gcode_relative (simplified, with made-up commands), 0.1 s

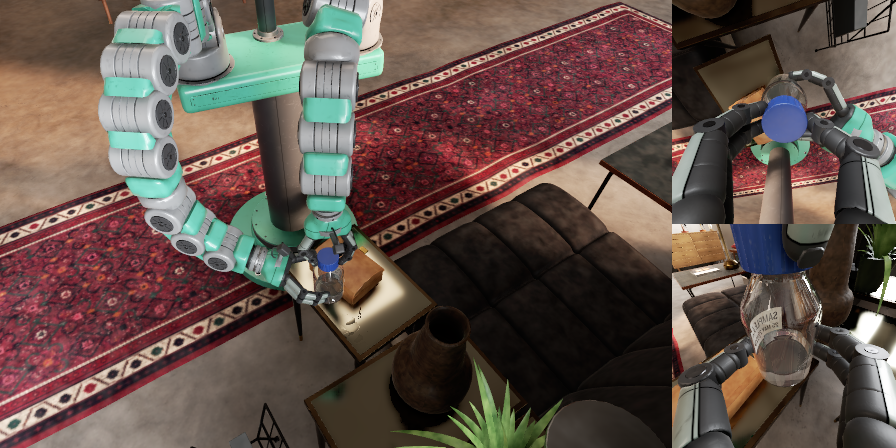R 657 -76 626, 47 82 -31, 87 -50 -1, 61, tips 0 -40 145, 12 38 147, -12 38 147. L 661 -69 719, 0 0 -100, -10 -99 0, 37, tips 0 29 145, 12 -25 146, -12 -26 146. Camera 1225 -257 1511, -62 23 -75, 34 94 0

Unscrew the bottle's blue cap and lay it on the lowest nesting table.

T1 G91 G1 X0.0 Y0.0 Z0.0 A0.0 B0.0 C0.0 S46.7
T2 G91 G1 X0.2 Y0.5 Z0.2 A0.0 B0.0 C10.8 S22.1
